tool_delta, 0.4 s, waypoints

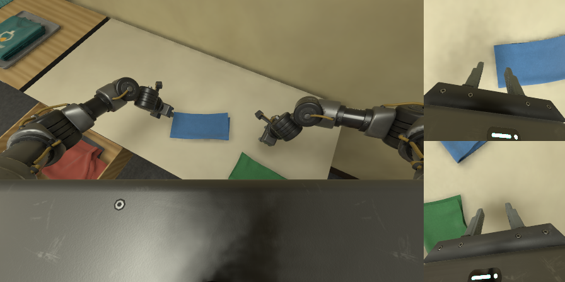R 229 714 354, -6 94 35, 46 -28 84, 47. L -215 732 474, 10 94 33, 92 4 -39, 47. Base. Head 0 66. Camera 995, 0 91 41, 100 0 0

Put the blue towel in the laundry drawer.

R464459488505491548500 L506541514501490490503 B500500500 E501500
